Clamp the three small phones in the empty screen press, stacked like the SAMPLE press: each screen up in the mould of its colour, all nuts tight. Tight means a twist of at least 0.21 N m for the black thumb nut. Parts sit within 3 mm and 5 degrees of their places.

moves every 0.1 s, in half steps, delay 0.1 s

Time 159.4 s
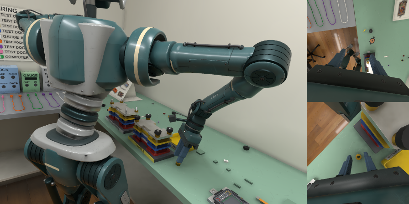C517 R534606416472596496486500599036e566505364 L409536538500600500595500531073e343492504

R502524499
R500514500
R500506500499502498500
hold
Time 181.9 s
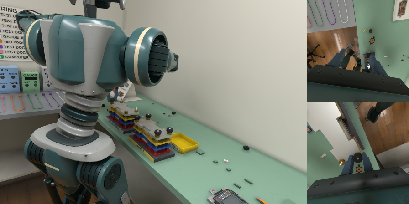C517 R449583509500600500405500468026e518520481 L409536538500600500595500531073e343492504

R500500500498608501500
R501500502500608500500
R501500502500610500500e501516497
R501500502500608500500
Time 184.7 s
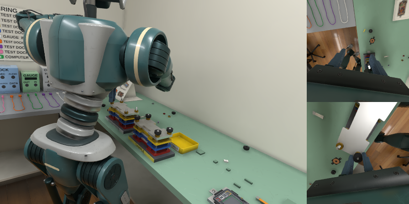C517 R449583509500600500482500402026e515541476 L409536538500600500595500531073e343492504

R500500500500500500510
hold
hold
hold
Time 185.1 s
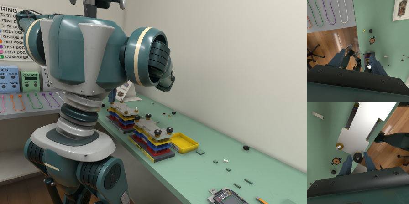C517 R449583509500600500482500402036e515541476 L409536538500600500595500531073e343492504

R500500500500492500500
R500500500500456500500
R500500500500416500500
R500500500500396500500e506484504
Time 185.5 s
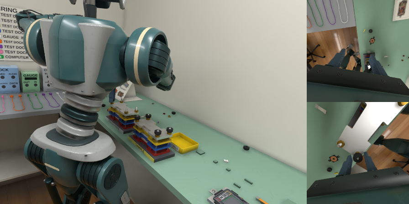C517 R449583509500600500504500400036e516540477 L409536538500600500595500531073e343492504

R500500500500394500500
R500502500500394500500
R500500500500392500500
R500500500500390500500
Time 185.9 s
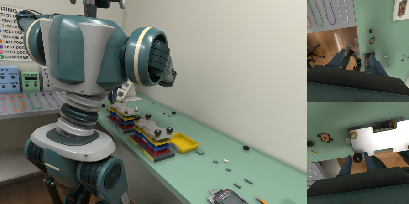C517 R449583509500600500573500432036e517536478 L409536538500600500595500531073e343492504

R500500500500392500500
R500500500500392500500
R500498500500394500500
R500500500500392500500
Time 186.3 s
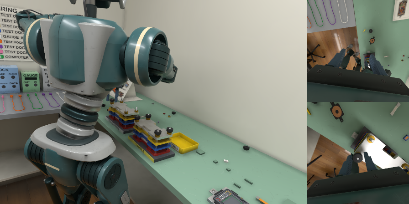C517 R449583509500600500599500513036e518530479 L409536538500600500595500531073e343492504

R500500500501392502500
R500500500500392500500
R500500500500392500500
R500500500500394500500
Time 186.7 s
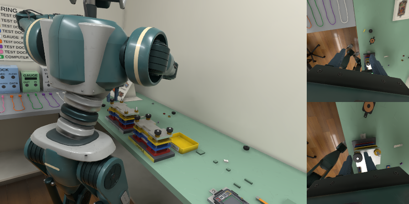C517 R449583509500600500568500573036e518528480 L409536538500600500595500531073e343492504

R500500500500392500500
R500498500500392500500
R500500500500390500500
R500500500500392500500
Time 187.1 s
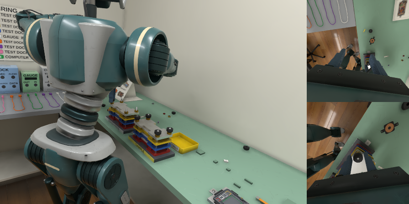C517 R449583509500600500496500600036e518524481 L409536538500600500595500531073e343492504

R500500500500392500500
R500500500500394500500
R500500500500392500500
R500500500500392500500
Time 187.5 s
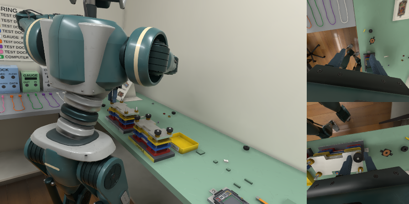C517 R449583509500600500426500567036e518522481 L409536538500600500595500531073e343492504

R500500500500392500500e504500499
R500500500500392500500
R500500500500392500500
R500500500500392500500
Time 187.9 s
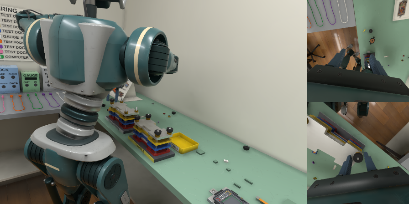C517 R449583509500600500400500495036e518521481 L409536538500600500595500531073e343492504

R500500500500392500500
R500500500500394500500
R500500500500398500500
R500500500500436500500
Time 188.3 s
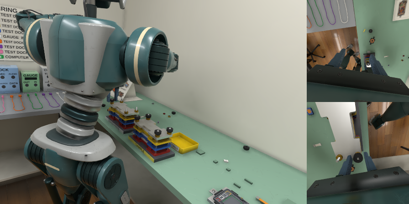C517 R449583509500600500433500426036e518519481 L409536538500600500595500531073e343492504

hold
hold
R500500500500500500500
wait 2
R500500500500500500464
hold
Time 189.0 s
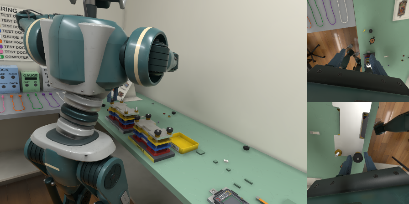C517 R449583509500600500448500414036e518519481 L409536538500600500595500531073e343492504

hold
hold
R500500500500508500500
R500500500500544500500
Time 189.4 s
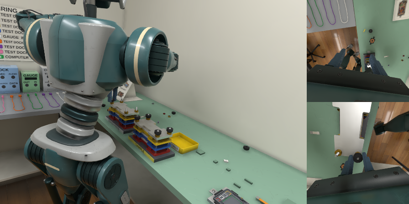C517 R449583509500600500448500414027e518519481 L409536538500600500595500531073e343492504

R500500500500584500500
R500500500500604500500
R500500500500606500500
R500500500500606500500
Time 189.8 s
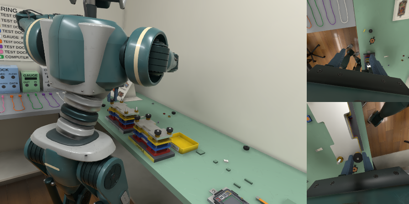C517 R449583509500600500413500450027e518519481 L409536538500600500595500531073e343492504

R500500500500608500500
R500500500500610500500
R500500500500610500500
R500500500498608501500e501516497
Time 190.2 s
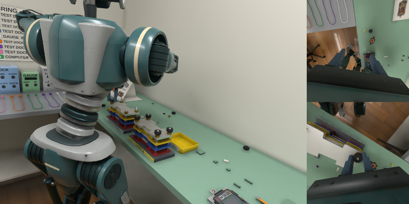C517 R449583509500600500403500526027e518521481 L409536538500600500595500531073e343492504

R502500499498608501500
R502500499500606500500
R502500499500608500500
R502500499500610500500
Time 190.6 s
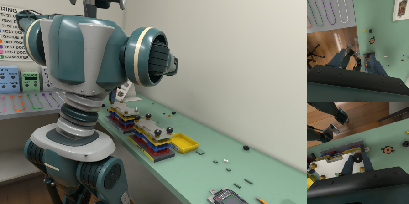C517 R449583509500600500459500591027e518524481 L409536538500600500595500531073e343492504

R502500499500608500500
R502500499500608500500
R502500499500608500500
R502500499500608500500e499520496
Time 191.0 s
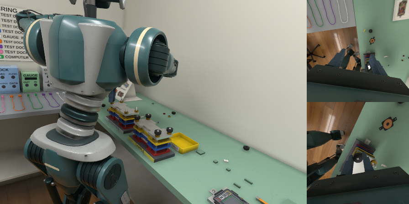C517 R449584509500600500527500596027e518525480 L409536538500600500595500531073e343492504

R502500499500608500500
R502500499500606500500
R502500499498608501500
R502500499498608501500
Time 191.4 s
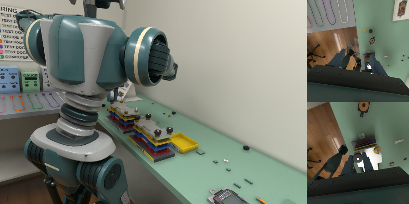C517 R449584509500600500587500549027e518529480 L409536538500600500595500531073e343492504

R501500497500608500500
R499500498500608500500
R499500498500610500500
R499500498498608501500
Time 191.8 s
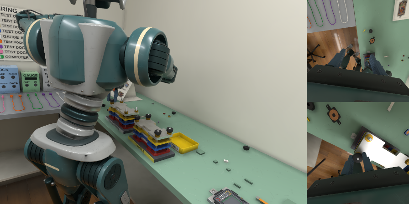C517 R449584509500600500593500463027e517533479 L409536538500600500595500531073e343492504

R499500498498608501500e495530491
R499500498500608500500
R500500500500608500500
R500500500501606502500
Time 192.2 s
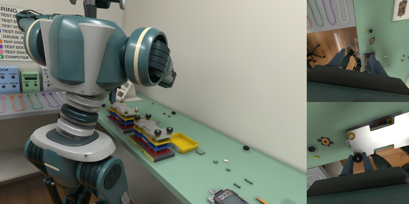C517 R449584509500600500548500412027e516537477 L409536538500600500595500531073e343492504

R500500500501600502500
R500500500500564500500
R500500500500526500500
hold
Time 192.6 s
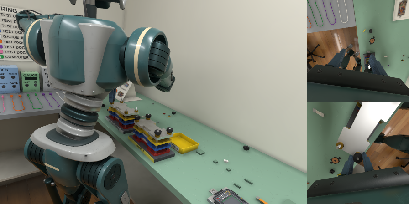C517 R449584509500600500483500401027e515541476 L409536538500600500595500531073e343492504

hold
R500500500500500500510
R500500500500500500509
hold
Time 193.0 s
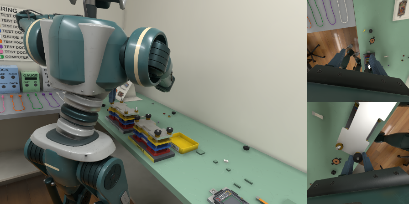C517 R449584509500600500482500402032e515541476 L409536538500600500595500531073e343492504

hold
R500500500500492500500
R500500500500456500500
R500500500500416500500
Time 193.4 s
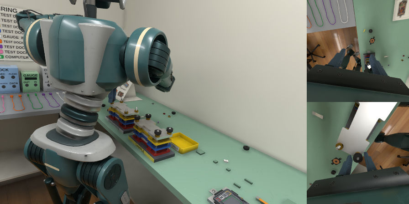C517 R449584509500600500484500401036e515541476 L409536538500600500595500531073e343492504

R500500500500396500500
R500500500500392500500
R500500500500392500500
R500500500500392500500
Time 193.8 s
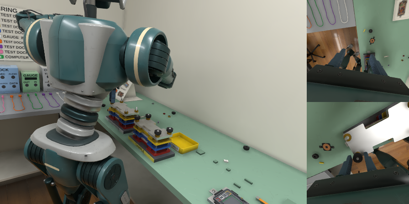C517 R449584509500600500558500418036e517535478 L409536538500600500595500531073e343492504

R500500500500392500500
R500500500500392500500
R500500500500390500500
R500500500500392500500
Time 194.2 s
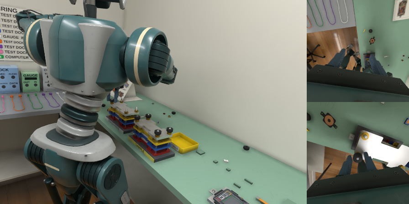C517 R449584509500600500599500485036e518531479 L409536538500600500595500531073e343492504

R500500500500394500500
R500500500500392500500
R500500500500392500500
R500500500501392502500
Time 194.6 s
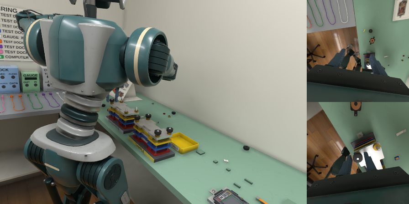C517 R449584509501600500587500550036e518528480 L409536538500600500595500531073e343492504

R500500500500392500500
R500500500500392500500
R500500500500390500500
R500500500500390500500
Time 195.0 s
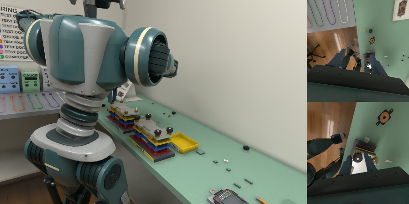C517 R449584509500600500526500597036e518525480 L409536538500600500595500531073e343492504

R500498500500392500500
R500500500500392500500
R500500500500392500500
R500500500500392500500
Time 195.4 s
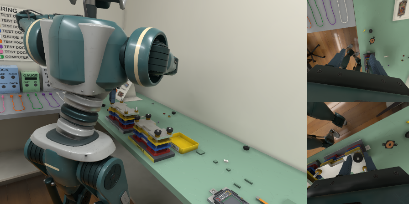C517 R449584509500600500449500586036e518522481 L409536538500600500595500531073e343492504

R500500500500392500500
R500500500500392500500
R500500500500392500500
R500500500500392500500
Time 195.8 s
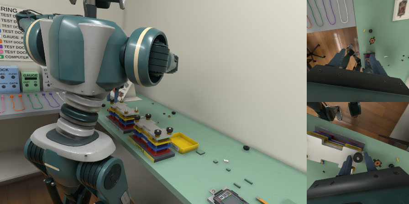C517 R449584509500600500403500524036e518520481 L409536538500600500595500531073e343492504

R500500500500392500500
R500500500500394500500
R500500500500392500500
R500500500500398500500
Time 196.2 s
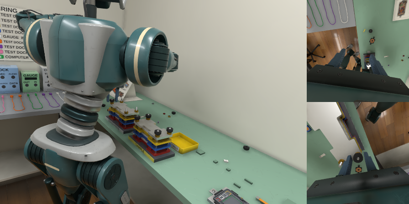C517 R449584509500600500414500448036e518519481 L409536538500600500595500531073e343492504

R500500500500436500500
R500500500500476500500
hold
hold
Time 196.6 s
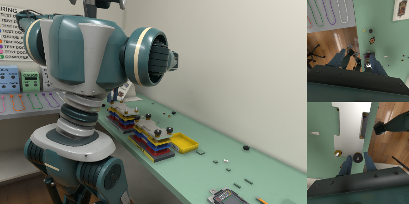C517 R449584509500600500448500414036e518518481 L409536538500600500595500531073e343492504

R500500500500502500464
hold
hold
hold
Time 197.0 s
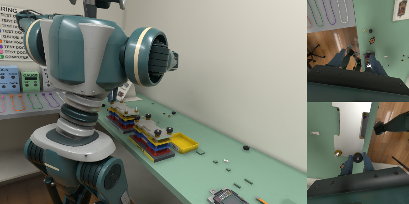C517 R449584509500600500448500415026e518518481 L409536538500600500595500531073e343492504

R500500500500506500500
R500500500500544500500
R500500500500584500500e501514497
R500500500500602500500
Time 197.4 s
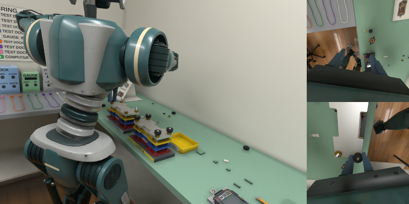C517 R449584509500600500438500422026e518518481 L409536538500600500595500531073e343492504

R500500500500608500500
R500500500500608500500
R500500500500610500500
R500500500500606500500
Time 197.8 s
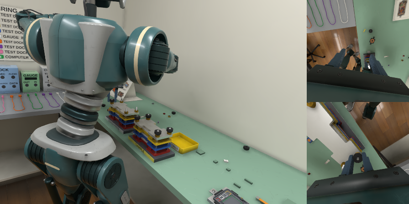C517 R449584509500600500401500487026e518521481 L409536538500600500595500531073e343491504

R500500500500608500500
R501500502500608500500
R503500501500610500500
R502500499500608500500
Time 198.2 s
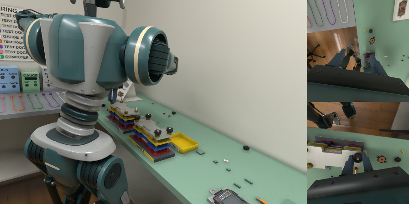C517 R449584509500600500421500561026e518522481 L409536538500600500595500531073e343491504

R502500499500608500500
R502500499500608500500
R502500499500610500500
R502500499501610502500
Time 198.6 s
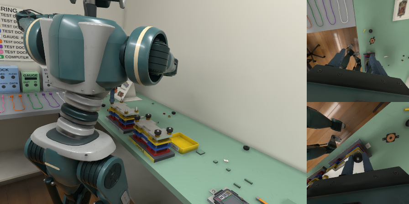C517 R449584509500600500487500599025e518524481 L409536538500600500595500531073e343491504

R502500499501608502500
R502500499500608500500
R502500499498608501500
R502500499498608501500e499522496
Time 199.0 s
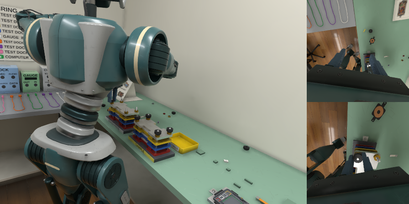C517 R449584509500600501562500579025e518527480 L409536538500600500595500531073e343491504

R502500499498608501500
R502500499498608501500
R502500499500608500500
R500500500500608500500
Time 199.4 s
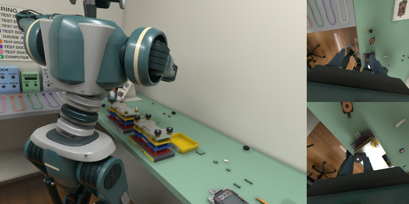C517 R449584509500600500599500511025e518531479 L409536538500600500595500531073e343492504

R499500498500610500500
R499500498500608500500
R499500498500608500500
R500500500501608502500
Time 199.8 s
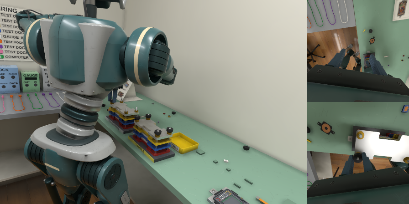C517 R449584509501600500578500438025e517534478 L409536538500600500595500531073e343492504

R500500500501608502500e495528491
R500500500501608502500
R500500500500600500500
R500500500500564500500
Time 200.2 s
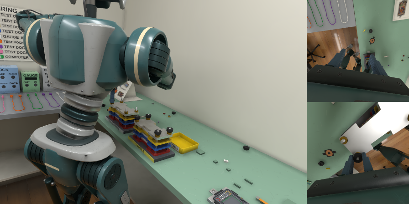C517 R449584509500600500511500401025e516539477 L409536538500600500595500531073e343492504

R500500500500526500500
hold
hold
R500500500500498500511
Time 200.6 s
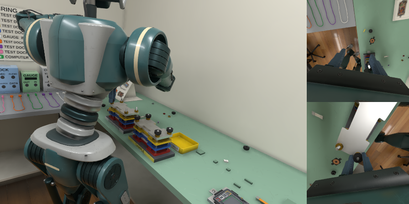C517 R449584509500600500482500402025e515541476 L409536538500600500595500531073e343492504

hold
hold
hold
R500500500500494500500
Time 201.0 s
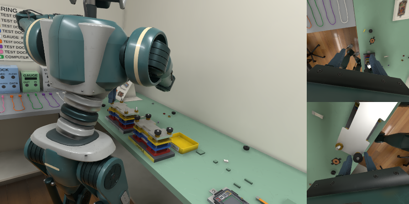C517 R449584509500600500483500402036e515541476 L409536538500600500595500531073e343492504

R500500500500456500500
R500500500500416500500
R500500500500396500500
R500500500500392500500
